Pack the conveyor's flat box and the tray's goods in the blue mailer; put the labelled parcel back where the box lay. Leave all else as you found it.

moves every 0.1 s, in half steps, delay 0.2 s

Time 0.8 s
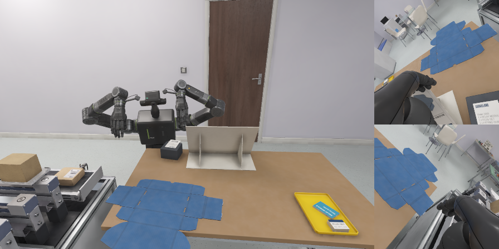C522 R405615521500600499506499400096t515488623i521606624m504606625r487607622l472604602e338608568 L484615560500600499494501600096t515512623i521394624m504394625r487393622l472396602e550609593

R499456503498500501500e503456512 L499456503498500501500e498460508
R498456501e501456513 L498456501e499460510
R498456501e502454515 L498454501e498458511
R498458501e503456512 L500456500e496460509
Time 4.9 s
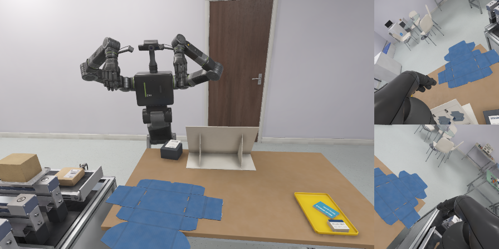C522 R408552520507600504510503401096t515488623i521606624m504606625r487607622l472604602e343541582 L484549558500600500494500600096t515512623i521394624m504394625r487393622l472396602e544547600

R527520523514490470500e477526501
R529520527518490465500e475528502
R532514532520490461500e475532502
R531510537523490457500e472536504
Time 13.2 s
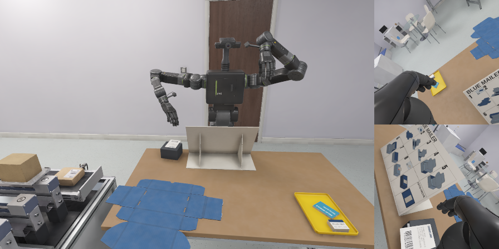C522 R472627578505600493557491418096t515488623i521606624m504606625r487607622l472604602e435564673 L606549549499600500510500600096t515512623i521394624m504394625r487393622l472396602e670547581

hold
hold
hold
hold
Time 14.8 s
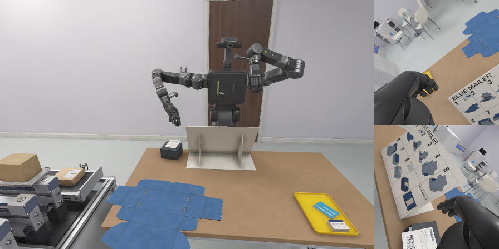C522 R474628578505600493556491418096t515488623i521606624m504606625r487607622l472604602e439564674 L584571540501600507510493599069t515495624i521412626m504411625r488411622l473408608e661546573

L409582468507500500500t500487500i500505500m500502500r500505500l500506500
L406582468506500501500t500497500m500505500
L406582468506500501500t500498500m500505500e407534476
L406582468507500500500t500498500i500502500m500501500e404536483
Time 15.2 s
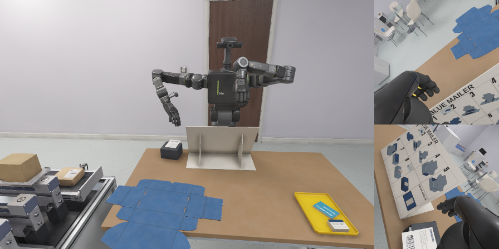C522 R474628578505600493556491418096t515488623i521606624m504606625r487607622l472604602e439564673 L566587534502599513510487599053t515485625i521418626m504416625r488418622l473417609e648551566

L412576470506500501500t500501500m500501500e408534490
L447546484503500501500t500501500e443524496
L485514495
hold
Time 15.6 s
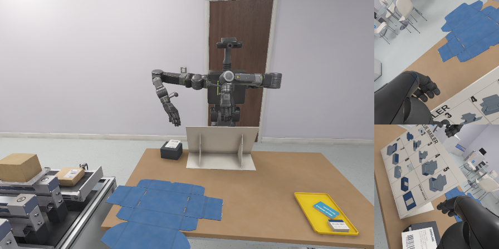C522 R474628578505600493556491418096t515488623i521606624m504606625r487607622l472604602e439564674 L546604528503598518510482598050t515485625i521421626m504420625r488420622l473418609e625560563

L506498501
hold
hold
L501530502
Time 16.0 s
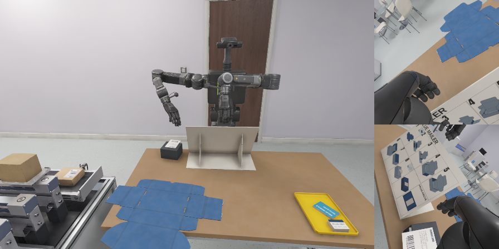C522 R475628578505600493556491418096t515488623i521606624m504606625r487607622l472604602e439564673 L546604527502598518510482598050t515485625i521421626m504420625r488420622l473418609e625560562

L504558502
L506562501
L506550501
L506544501
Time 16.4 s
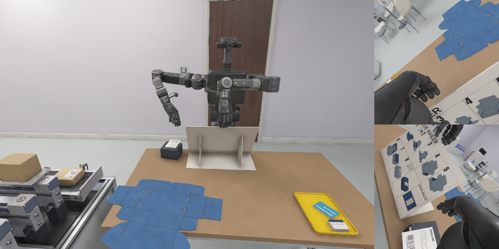C522 R474628578505600493556491418096t515488623i521606624m504606625r487607622l472604602e439564673 L546612528502598518510482598050t515485625i521421626m504420625r488420622l473418609e626564562

L503536501
L501520502
hold
hold
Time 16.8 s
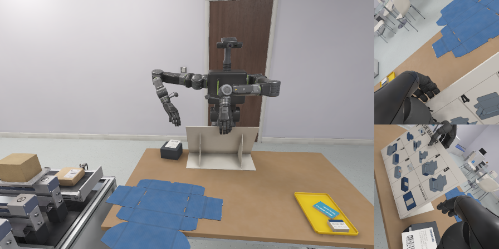C522 R474628578505600493556491418096t515488623i521606624m504606625r487607622l472604602e439564673 L546622527502598518510482598050t515485625i521421626m504420625r488420622l473418609e626570561

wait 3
L504496500
hold
L504496502
hold
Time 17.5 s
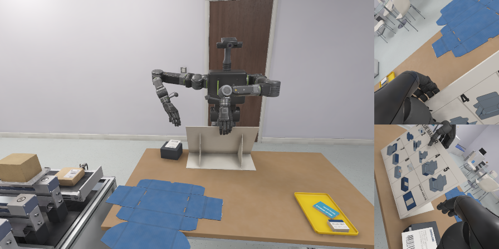C522 R474628578505600493556491418096t515488623i521606624m504606625r487607622l472604602e439564673 L547622527502598518510482598050t515485625i521421626m504420625r488420622l473418609e627570561

hold
Lt500497500i500503500m500503500r500503500l500503500
Lt500495500i500505500m500505500r500505500l500505500
Li500506500m500505500r500505500l500505500
Lt500496500i500506500m500505500r500505500l500505500
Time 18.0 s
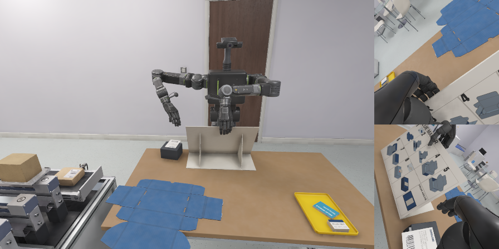C522 R474628578505600493556491418096t515488623i521606624m504606625r487607622l472604602e439564673 L547621528502598518510482598047t515484625i521423626m504422625r488422622l473420609e627570561

Lt500496500i500506500m500505500r500505500l500505500
Lt500496500i500506500m500505500r500505500l500505500
Lt500495500i500506500m500505500r500505500l500505500
Lt500495500i500506500m500505500r500505500l500505500
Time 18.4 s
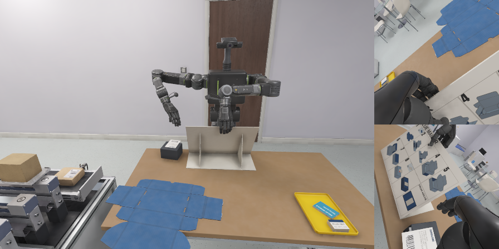C522 R474628578505600493556491418096t515488623i521606624m504606625r487607622l472604602e439564673 L547621528502598518510482598036t515479625i521430626m504428625r488427622l473426609e627570561

Lt500495500i500506500m500505500r500505500l500505500
Lt500495500i500506500m500505500r500505500l500505500
Lt500495500i500507500m500505500r500505500l500505500
Lt500495500i500507500m500505500r500505500l500505500
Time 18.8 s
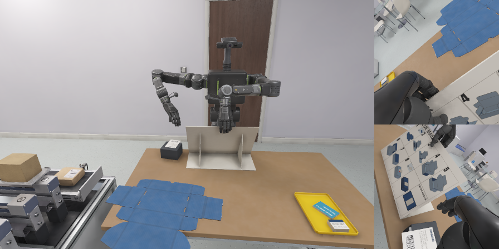C522 R474628578505600493556491418096t515488623i521606624m504606625r487607622l472604602e439564673 L547621528502598518510482598023t515474625i521437626m504434625r488434622l472432609e627570561

Lt500495500i500507500m500505500r500505500l500505500
Lt499494500i500506500m500505500r500505500l500505500
Lt499494500m500505500r500505500l500505500
Lt500496500m500506500r500505500l500505500
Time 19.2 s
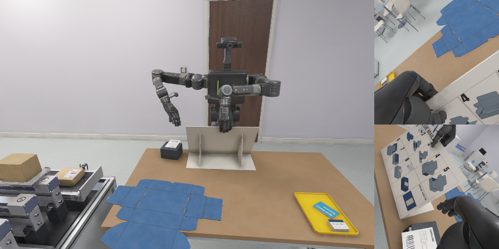C522 R474628578505600493556491418096t515488623i521606624m504606625r487607622l472604602e439564673 L547621528502598518510482598008t516467625i521446626m504442626r488441622l472440609e627570561

Lt500499499m500506500r500505500l500505500
Lt501486495i499510496m500502498r500508500l500508500
Lt502474490i499515494m500503497
Lt504464484i498518492m500504496l502502499
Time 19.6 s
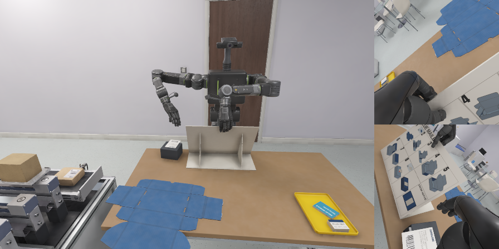C522 R474628578505600493556491418096t515488623i521606624m504606625r487607622l472604602e439564673 L547621528502598518510482598003t515466625i521448626m504448626r488447622l472445609e627570561

Li498515493r501505498l503503499
Lt504465484
Lr501506497l501503499
Ll502504498
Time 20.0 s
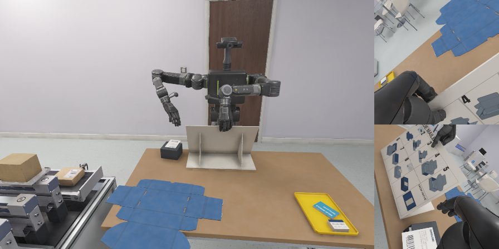C522 R474628578505600493556491418096t515488623i521606624m504606625r487607622l472604602e439564673 L547621528502598519510481598000t515465625i520452625m504450623r487451623l472448610e627570561

hold
L502496503e496490500
L504488517493498500500
L506480532488498500500
L507476541488498500500
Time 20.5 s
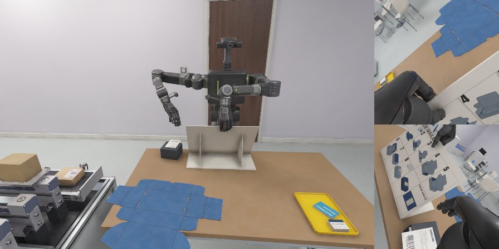C522 R474628578505600493556491418096t515488623i521606624m504606625r487607622l472604602e439563673 L547621528502598519511481598000t514465625i519452625m504450623r487451623l471448610e627569561

L506472543489498502500
L506468543488500500500
L505460542488500500500i501517492m501504498r502506497l501501500
L505446535491500501500t503470486e499460506
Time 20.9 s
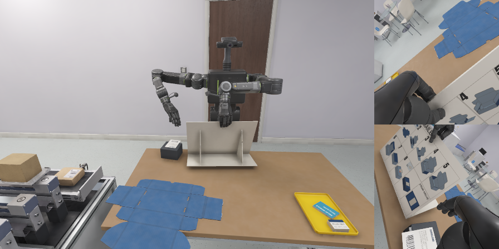C522 R474628578505600493556491418096t515488623i521606624m504606625r487607622l472604602e439563673 L548617536501599512510488599000t515463624i519451625m504450623r487452622l472450609e630566562

L506430527493500500500
L504418517t502471486i500520491r500502499
L502416506
L503446501
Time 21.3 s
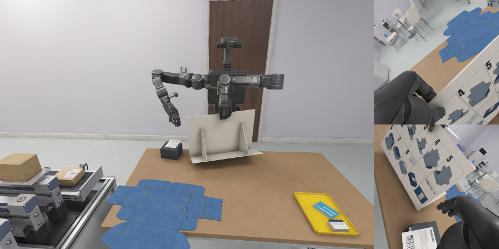C522 R474628578505600493556491418096t515488623i521606624m504606625r487607622l472604602e439564673 L548606543500600504510496599000t516462624i519449626m505451622r488455621l473451609e631559563

L503482501
Lt501471486i498518492r501504498l500501500
hold
hold
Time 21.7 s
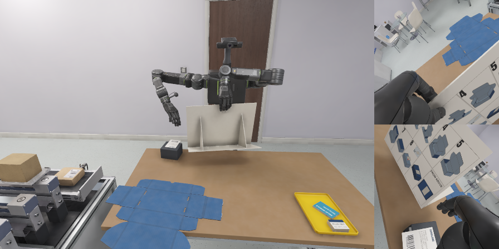C522 R474628578505600493556491418096t515488623i521606624m504606625r487607622l472604602e439564673 L548595544500600504510496599000t516462624i521450626m505450623r487453622l473451609e631553564

hold
L525496494500492500500
L548496490500486500500
L567496486498480501500
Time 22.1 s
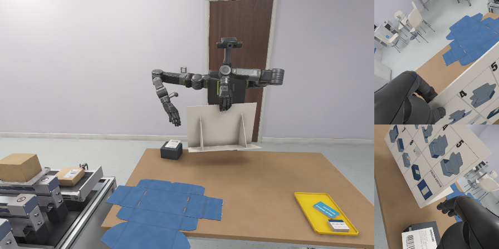C522 R474628578505600493556491418096t515488623i521606624m504606625r487607622l472604602e439564673 L548595543501600504510496599000t516462624i522450626m505450623r487453622l473452609e630553564

L579496483500476500500t500471486i497517492e554498506
L588496482500474500500e556496509
L594496480500472500500e562498512
L596496479500470500500e565498516
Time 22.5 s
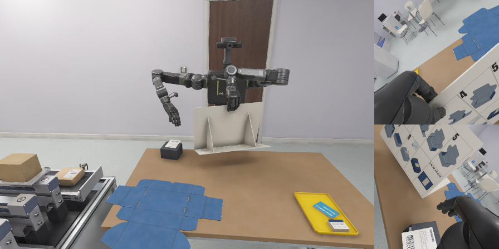C522 R475628578505600493556491418096t515488623i521606624m504606625r487607622l472604602e439564673 L564595540499600504494496600000t516462624i522450626m505450623r487453622l473452609e644554565

L597496481500470500500e564486523
L597496481499472498500e563478529
L598494478501472497500e560486528
L596496479502472499500t499471486r502505497
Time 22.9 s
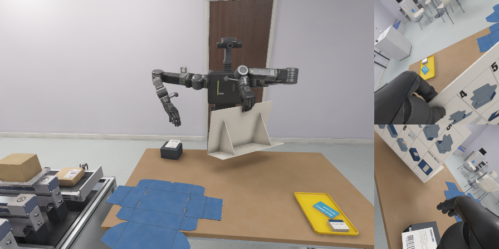C522 R475628578505600493556491418096t515488623i521606624m504606625r487607622l472604602e439564674 L582595536498600503474496597000t516462624i522450626m505450623r487453622l473452609e655553568

L599496477500470500500
L600496479500470500500
L599496480500470500500
L596496479499470498500e544504529
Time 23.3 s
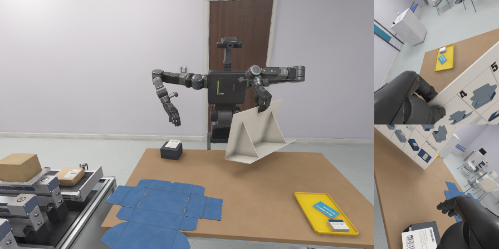C522 R474628578505600493556491418096t515488623i521606624m504606625r487607622l472604602e439564674 L606594530498600503451496587000t516462624i522450626m505450623r488453621l473452609e672553576

L596496479499470498500e540502529
L596496479500470500500e537504529
L598496478500470500500
L598496478499472498500
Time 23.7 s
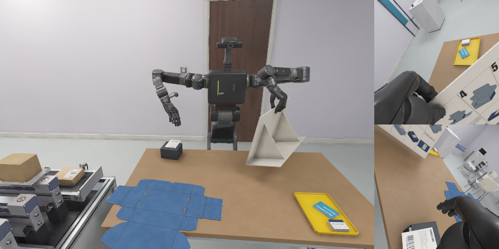C522 R474628578505600493556491418096t515488623i521606624m504606625r487607622l472604602e439564674 L624594526498600503435496576000t516462624i522450626m505450623r488453621l473452609e679554581

L596498479499472498500t498471487m500505497r501504498
L596496479500470500500
L599496480500470500500e520502520
L599496480499470498500
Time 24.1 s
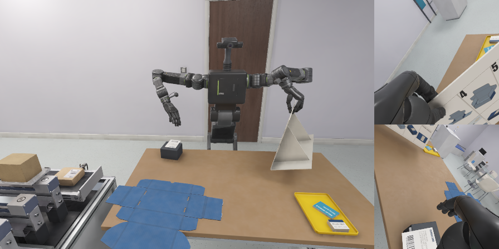C522 R475628578505600493556491418096t515488623i521606624m504606625r487607622l472604602e439564674 L645594521497600502420496560000t516462624i522450626m505450623r488453621l473452609e686557586

L600496479499470498500
L598502478500470500500
L593510479500472500500
L567534486499478498500
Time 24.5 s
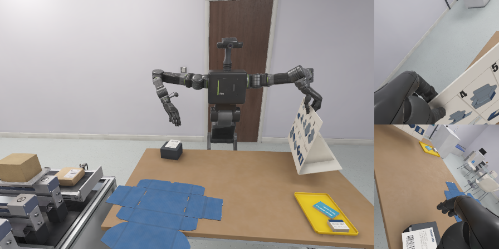C522 R475628578505600493556491418096t515488623i521606624m504606625r487607622l472604602e439564674 L667594516496600501408496540000t516462625i522450626m505450622r488453622l473452609e690558590

L538558492499488498500e507518503
L518570495e508520505
L513566499500498500500e508524505
L523550499501500502500e508522505
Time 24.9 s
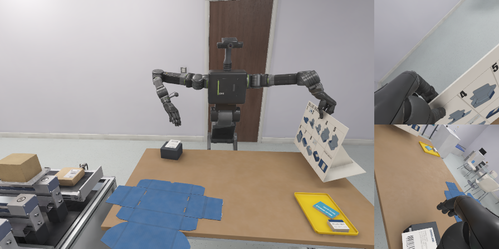C522 R475628578505600493556491418096t515488623i521606624m504606625r487607622l472604602e439564674 L683602513496600501403496524000t516462625i522450626m505450622r488453622l473452609e691561591

L538534497500500504500e510514508
L546526497502500506500e510510512
L546522497500500507500e510510512
L548526498502500506500e509516511
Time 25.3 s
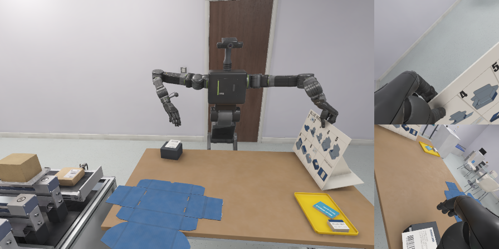C522 R475627578505600493556491418096t515488623i521606624m504606625r487607622l472604602e439563673 L689615512494600502403494523000t516462625i522450626m505450623r488452622l472451609e694566592

L548530498503500505500l501502499
L547532496503500505500
L544532495503500505500
L527524497t498471486l503503499
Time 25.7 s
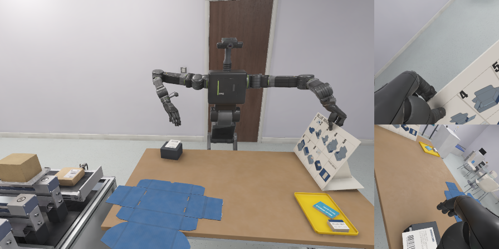C522 R475628579505600493556491418096t515488623i521606624m504606625r487607622l472604602e439564674 L699618511489599502403489523000t516463625i522450626m505450623r488452622l472451609e695568594

L507514500502500499500
hold
hold
L499498498500500500500
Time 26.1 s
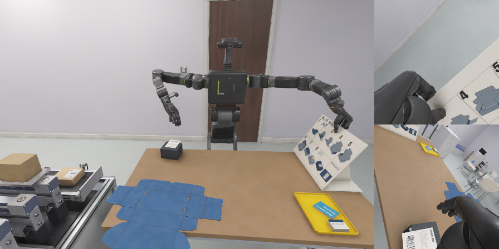C522 R475628579505600493556491418096t515488623i521606624m504606625r487607622l472604602e439564674 L705621510485599503404484523000t516463624i522450626m505450623r488452622l473450610e695570594

hold
hold
Lt497471487l503503498
hold
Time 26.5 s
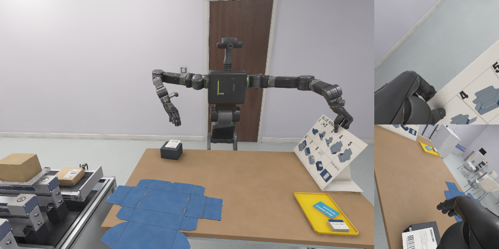C522 R475628578505600493556491418096t515488623i521606624m504606625r487607622l472604602e439564674 L705621510483599503404483524000t516463624i522450626m505450623r488452622l473450610e695570594

L500498500500500500500
hold
Ll503502499
L500498500
L500498500500500500500
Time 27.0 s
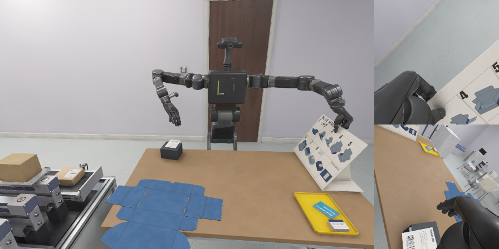C522 R475628578505600493556491418096t515488623i521606624m504606625r487607622l472604602e439564674 L705621510482598502405482524000t516463624i522450626m505450623r488452622l473450609e695570594

hold
hold
Ll501501499
Lt499474489i497515493l501500500
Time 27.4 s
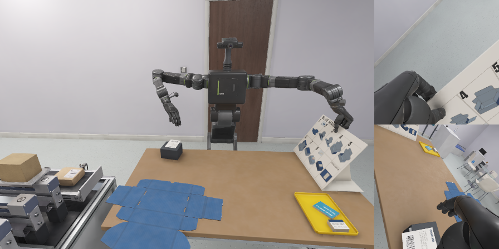C522 R475628578505600493556491418096t515488623i521606624m504606625r487607622l472604602e439564674 L705621510481598502405481524000t516463624i521450626m505450623r488452622l474449609e695570595

Lt498488496i498507497m500502499r500502499
Lt500501500i501500500m500499500r500499500l500501500
Lt500501500i501499500l500499500
Lt500502500i501499500m500499500r500498500l500498500
Lt500502500i500498500m500498500r500498500
Lt500503500i501496500m500496500r500496500l500497500
Lt499508500i500487500m500489501r500488500l499490500
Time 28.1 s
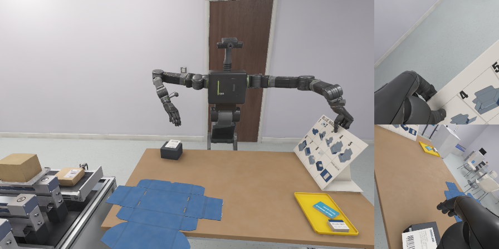C522 R475628578505600493556491418096t515488623i521606624m504606625r487607622l472604602e439564674 L705621510482598502405482524003t516466625i523447626m505448623r488450622l474448609e695570594

Lt499512499i500480498m500487501r500483501l498480500
Lt499515500i499481499m500485502r500482500l500475499
Lt500514500i498486500m499483501r500483499l500480499
Lt500508500r500488499l500490499
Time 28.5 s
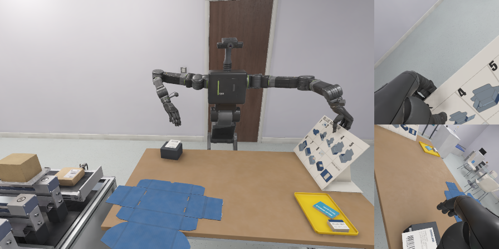C522 R475628578505600493556491418096t515488623i521606624m504606625r487607622l472604602e439564674 L705621510482598502405482524027t515475624i523431625m505435624r488435623l473432610e695570594

Ll500498500
hold
hold
L498502501501500497500
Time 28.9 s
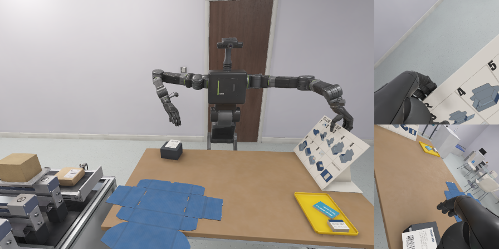C522 R475628578505600493556491418096t515488623i521606624m504606625r487607622l472604602e439564674 L705621510482598502405482524050t515486624i521421625m504421625r488421622l473417609e695570594

L497506502502500492500r499500500
L497500502502500492500
L498486501
L500468500
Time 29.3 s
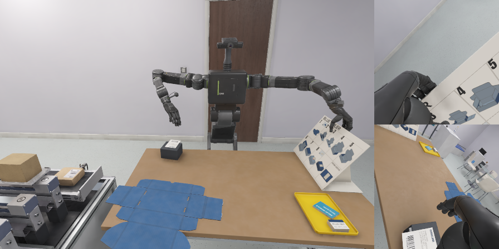C522 R475628578505600493556491418096t515488623i521606624m504606625r487607622l472604602e439564674 L705622510486599503404485524050t515486624i521421625m504421625r488420622l473418609e695570594

L500454500
L500440500
L500428500
L500444500
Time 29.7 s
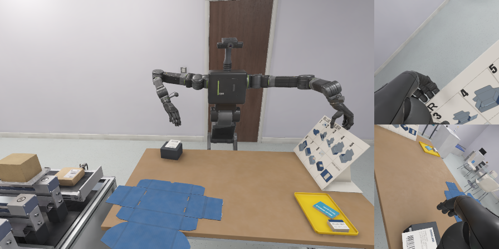C522 R475628578505600493556491418096t515488623i521606624m504606625r487607622l472604602e439564674 L705612510486599503404486524050t515486624i521421625m504421625r487420622l473418609e695567594

L498476501
hold
hold
hold
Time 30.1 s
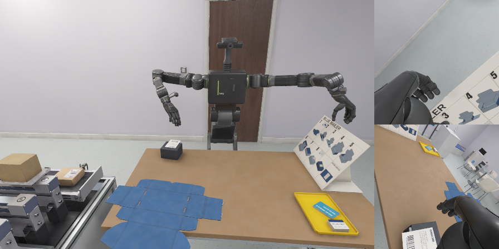C522 R475628578505600493556491418096t515488623i521606624m504606625r487607622l472604602e439564674 L705605511486599503404486524050t515486624i521421625m504421625r487420622l473418609e694565593

hold
hold
L497500499
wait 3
Li500499500
Lt500504501i499494501m500507497r500502499
Lt500512501i497485501m501524484r501517492l501511500
Lt500520500i496482500m502533465r502533475l504530490
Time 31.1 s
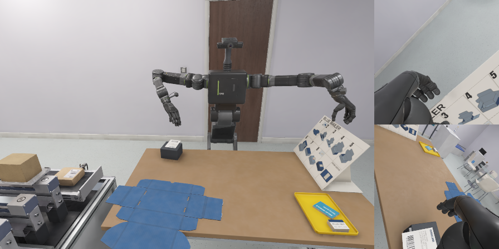C522 R475628578505600493556491418096t515488623i521606624m504606625r487607622l472604602e439564674 L704605510486599503404486524050t515486624i521421625m504421625r487420622l473418609e694565593

Lt501520498i496484498m502524459r502533458l506540469
Lt500514498i497489497m501510470r499520460l503527457
Lr500505475l502510467
Lm500500495r501501489l501501485
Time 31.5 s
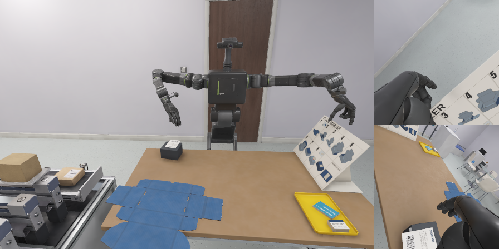C522 R475628578505600493556491418096t515488623i521606624m504606625r487607622l472604602e439564674 L704605510486599503404486524063t515506625i517400626m505455589r489454594l477451596e694565593

Lr501500495
Ll501500498
Ri499500500m500495500r500499500 Ll500500498
Ri497500500m500471496r500482501l500495503 Lr500500499l500500498
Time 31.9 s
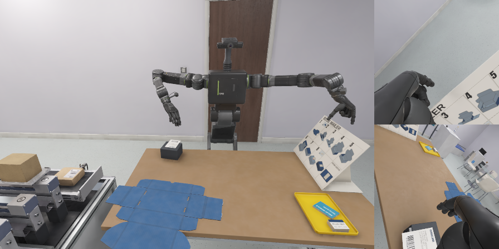C522 R475628578505600493556491418096t515488623i521606624m504606625r487607622l472604602e439564674 L704605510486599503404486524072t515512623i515395624m506456575r490460568l479461563e694565593

Ri496500500m501447477r501452490l503467506 Ll500500498
Ri496500500m502449460r502439461l507440489
Ri497500500m502471457r502459450l507445459
Rm501491473r501485464l502474455
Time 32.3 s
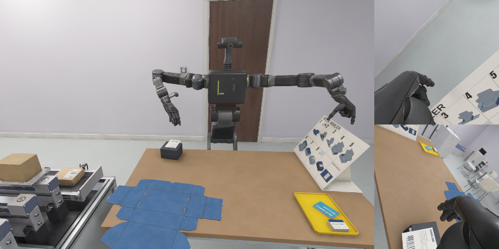C522 R475628578505600493556491418080t515488623i518605624m505561610r488568617l474580609e439564674 L704605510486599503404486524072t515512623i515394624m506456575r490460566l479461560e694565593

Rm500499490r501498483l501496475
Rm500500497l500501491
Rr500500495l501500496
R503498498t500503501i500497501 L494500502500504500500t500492502i500509502
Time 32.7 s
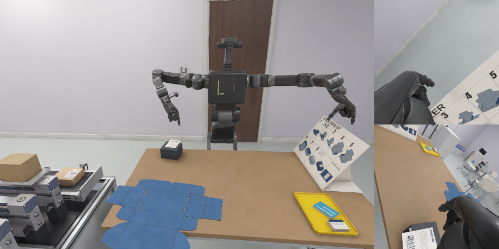C522 R475628578505600493556491418071t515488623i515604624m506544575r490540570l479539564e439564674 L704605510486599503404486524072t515512623i515394624m506456575r490460566l478461560e694565593

R514498484500498500500t500508501i500492501 L467498507497524499500t500487502i500514502
R526500469500496500500t500511501i500488501 L435498513494548499500t500485500i500516496
R531500463500496500500t500512501i500491500 L421498517492558498500t500489496i500512492e529502541
R532498465500496500500t500510497i500495497 L421498517493560500500t500491491i500511485
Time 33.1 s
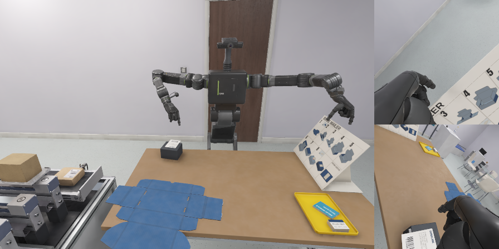C522 R476628577505600493557491418065t515491624i515600626m506544574r490540566l479539560e439565672 L701605511487599504406486531060t515505625i515403625m506456575r490460566l478461560e695565595

R532498465500494500500t500510490i500493489 L419498518493562500500t501489484i501509487
R531498463t500512483i500489482 L419500518493560500500t501491486i500503492
R531498463500496500500t501509486i501490485 L421498517493560500500t500496492i500502497
R531500463500494500500t500505492i500497493 L421498517493560500500t499500500i500501500
